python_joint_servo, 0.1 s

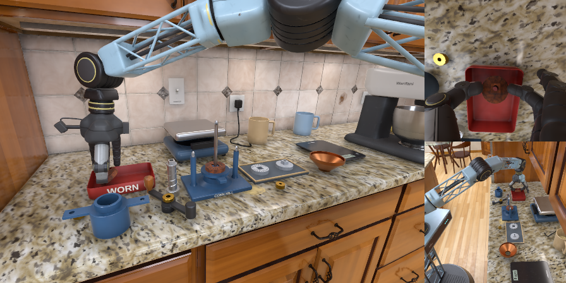R joints -43 67 29 47 -25 67 51, 594 766 956, -2 10 -99, 97 23 0, 46, tips 0 -36 160, 30 95 176, 0 34 163, -30 94 176. Torso joints 544. Camera 24 553 1234, 94 -15 -31, -16 -99 2
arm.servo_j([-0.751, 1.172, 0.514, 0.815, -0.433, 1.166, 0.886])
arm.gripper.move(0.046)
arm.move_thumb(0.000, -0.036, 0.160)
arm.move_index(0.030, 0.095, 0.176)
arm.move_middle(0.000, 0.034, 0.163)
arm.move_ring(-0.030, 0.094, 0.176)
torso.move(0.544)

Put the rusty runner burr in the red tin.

arm.servo_j([-0.750, 1.175, 0.511, 0.823, -0.434, 1.154, 0.887])
arm.gripper.move(0.031)
arm.move_thumb(0.000, -0.013, 0.148)
arm.move_middle(0.000, -0.002, 0.144)
arm.move_ring(-0.030, 0.095, 0.176)
